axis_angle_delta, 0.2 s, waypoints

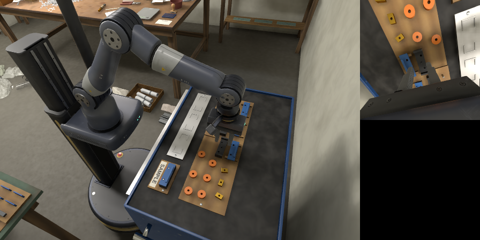R 608 -9 61, -1 0 -100, -100 2 1, 34. Base. Camera 679 -470 678, -30 60 -74, 92 38 -7

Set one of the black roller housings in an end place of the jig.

position: -0.2 0.3 -2.1; rotation: -0.20 -0.64 -0.74 0.6
base: 0.0 0.0 0.0
